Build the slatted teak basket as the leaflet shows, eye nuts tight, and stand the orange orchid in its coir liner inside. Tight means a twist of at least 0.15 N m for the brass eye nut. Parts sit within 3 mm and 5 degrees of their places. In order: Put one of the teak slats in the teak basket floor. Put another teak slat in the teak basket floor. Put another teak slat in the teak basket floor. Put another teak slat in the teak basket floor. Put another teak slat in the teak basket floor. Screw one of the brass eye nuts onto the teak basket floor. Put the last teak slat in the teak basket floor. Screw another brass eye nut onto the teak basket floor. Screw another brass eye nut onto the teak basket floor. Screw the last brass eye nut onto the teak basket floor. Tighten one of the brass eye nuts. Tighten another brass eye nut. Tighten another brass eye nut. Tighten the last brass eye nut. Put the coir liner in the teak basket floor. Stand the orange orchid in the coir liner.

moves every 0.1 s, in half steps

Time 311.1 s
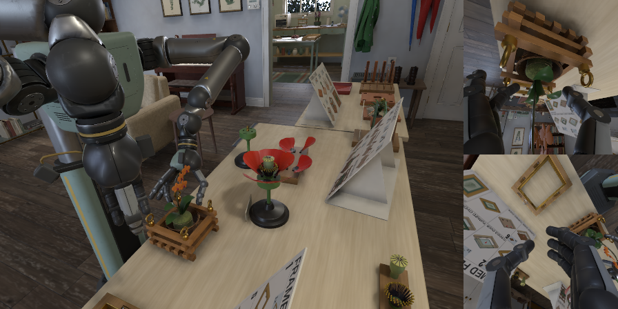C528 R452573333501600499452501588021t500480645i523518647m500519647r477518647e378491339 L455619410490578439598499482073t500547645i523409638m500456647r477405635e499531513

L530444556i500490492r500493495e501454574
L530448556i500492494e497462575
L530452554r500498498e493466574
L525460549e491474572
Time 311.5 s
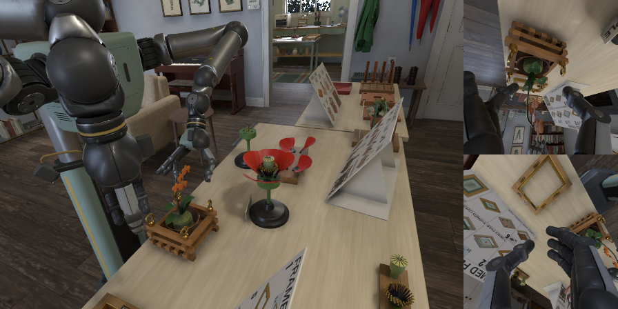C528 R452573333501600499452501588021t500480645i523518647m500519647r477518647e378491339 L461608422489579439598499482074t500547645i523398630m500455647r477399631e498522529

L523464542e489478557
L517472533r500497497
L511480523
L508486518
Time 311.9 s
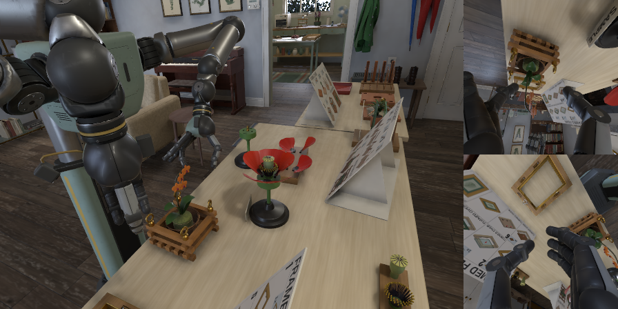C528 R452573333501600499452501588021t500480645i523518647m500519647r477518647e378491339 L465602429489579439598499482074t500547645i523398629m500455647r477399631e496519540

L507488514
L504492509
hold
hold
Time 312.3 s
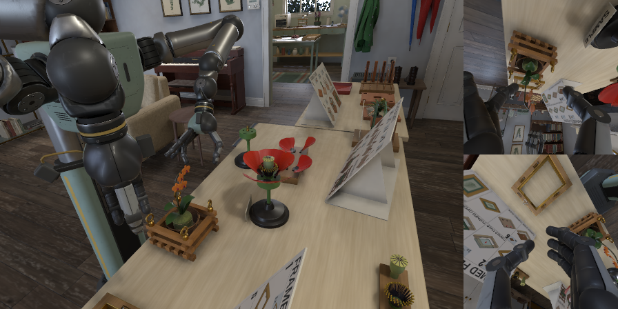C528 R452573333501600499452501588021t500480645i523518647m500519647r477518647e378491339 L466600431489579439598499482074t500547645i523398629m500455647r477399631e495518542

hold
hold
hold
hold
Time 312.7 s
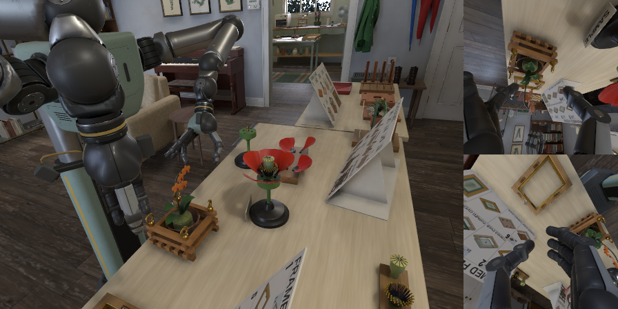C528 R452573333501600499452501588021t500480645i523518647m500519647r477518647e378491339 L466600431489579439598499482074t500547645i523398629m500455647r477399631e495518542

hold
hold
hold
hold
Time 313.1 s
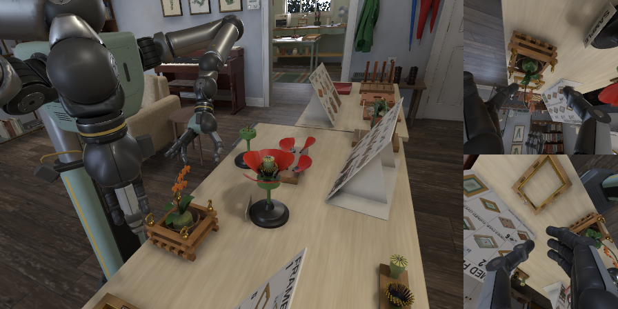C528 R452573333501600499452501588021t500480645i523518647m500519647r477518647e378491339 L466600431489579439598499482074t500547645i523398629m500455647r477399631e495518542

done
